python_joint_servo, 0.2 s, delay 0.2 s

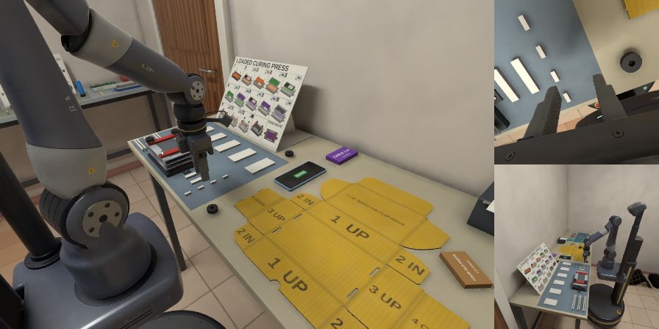R joints -17 8 118 1 53 25, 324 86 78, 0 1 -100, -14 -99 -1, 40. Torso joints 456. Base. Camera 94 -477 445, 48 71 -51, 80 -59 -7
arm.servo_j([-0.302, 0.148, 2.061, 0.014, 0.927, 0.430])
arm.gripper.move(0.040)
torso.move(0.456)
base.move(0.000, 0.000, 0.000)

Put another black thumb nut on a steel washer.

arm.servo_j([-0.056, 0.156, 2.166, 0.001, 0.817, -0.146])
